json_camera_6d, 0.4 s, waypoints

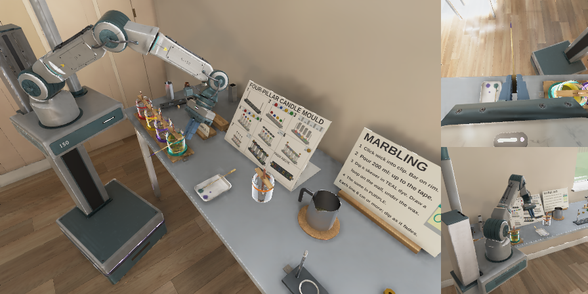R -121 -43 934, -49 85 20, -62 -49 61, 8. Base. Camera 784, -2 -76 -65
{"arm": {"position": [-0.121, -0.043, 0.934], "rotation": [-0.614, -0.173, -0.771, -0.622, -0.495, 0.606], "gripper": 0.008}, "base": [0.000, 0.000, 0.000]}

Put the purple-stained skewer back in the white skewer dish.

{"arm": {"position": [-0.121, -0.043, 0.934], "rotation": [-0.614, -0.171, -0.770, -0.622, -0.496, 0.606], "gripper": 0.000}, "base": [0.116, -0.001, -0.021]}
